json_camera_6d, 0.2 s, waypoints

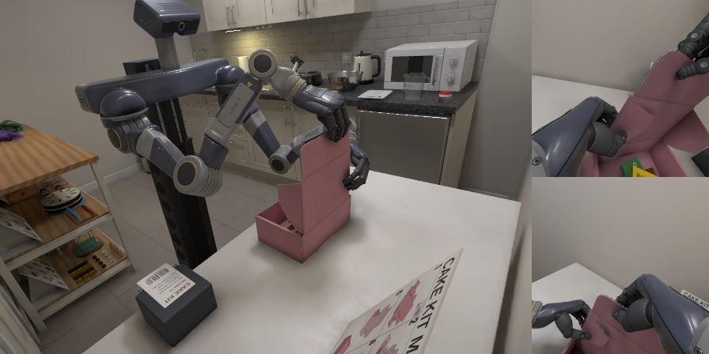R 178 -110 730, 42 76 50, 78 -2 -62, 0, tips 16 40 123, 21 53 126, 3 50 124, -12 47 121, -27 47 108. L 209 8 817, -56 76 -33, -71 -23 66, 2, tips 15 -43 121, 20 -59 124, 4 -60 124, -12 -60 122, -27 -62 110. Base. Camera 546, -11 -89 -45
{"right": {"position": [0.178, -0.110, 0.730], "rotation": [0.460, -0.653, 0.602, 0.782, -0.024, -0.622], "gripper": 0.000, "thumb": [0.016, 0.040, 0.123], "index": [0.021, 0.053, 0.126], "middle": [0.003, 0.050, 0.124], "ring": [-0.012, 0.047, 0.121], "little": [-0.027, 0.047, 0.108]}, "left": {"position": [0.209, 0.008, 0.817], "rotation": [-0.426, -0.606, -0.672, -0.714, -0.231, 0.661], "gripper": 0.002, "thumb": [0.015, -0.043, 0.121], "index": [0.020, -0.059, 0.124], "middle": [0.004, -0.060, 0.124], "ring": [-0.012, -0.060, 0.122], "little": [-0.027, -0.062, 0.110]}, "base": [0.000, 0.000, 0.000]}

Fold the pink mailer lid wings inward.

{"right": {"position": [0.178, -0.106, 0.732], "rotation": [0.463, -0.650, 0.602, 0.784, -0.016, -0.620], "gripper": 0.000, "thumb": [0.017, 0.076, 0.103], "index": [0.018, 0.026, 0.112], "middle": [0.004, 0.042, 0.120], "ring": [-0.012, 0.044, 0.120], "little": [-0.026, 0.046, 0.108]}, "left": {"position": [0.210, 0.009, 0.815], "rotation": [-0.426, -0.606, -0.672, -0.714, -0.231, 0.661], "gripper": 0.000, "thumb": [0.018, -0.066, 0.110], "index": [0.020, -0.044, 0.119], "middle": [0.005, -0.054, 0.122], "ring": [-0.012, -0.057, 0.122], "little": [-0.027, -0.060, 0.110]}, "base": [0.000, 0.000, 0.000]}
